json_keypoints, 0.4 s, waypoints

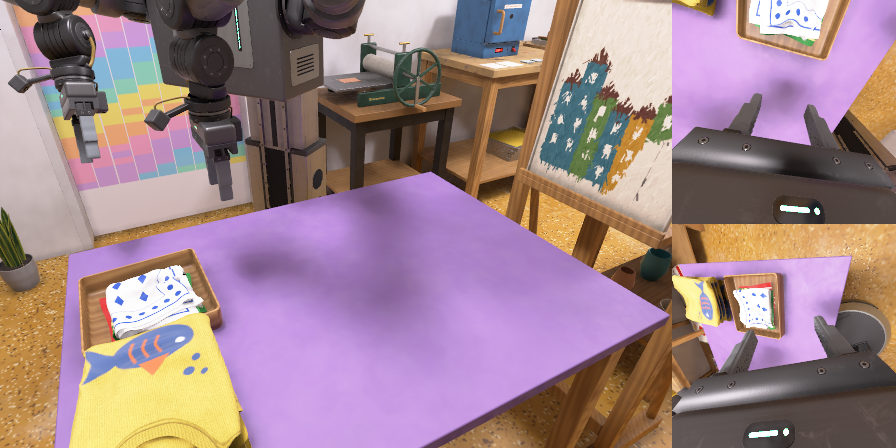R 423 -70 1036, 30 30 -91, -33 -86 -39, 80. L 373 198 1012, 0 -1 -100, -55 -84 1, 60. Base. Camera 864 685 1335, -76 -40 -52, -47 88 0
{"right": {"points": [387.9, -106.0, 1145.1, 439.9, -27.3, 1055.7, 406.7, -113.0, 1016.7]}, "left": {"points": [372.3, 199.2, 1131.9, 351.0, 164.6, 1012.1, 394.6, 231.6, 1011.7]}, "base": [0.0, 0.0, 0.000]}

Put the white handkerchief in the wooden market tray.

{"done": true}
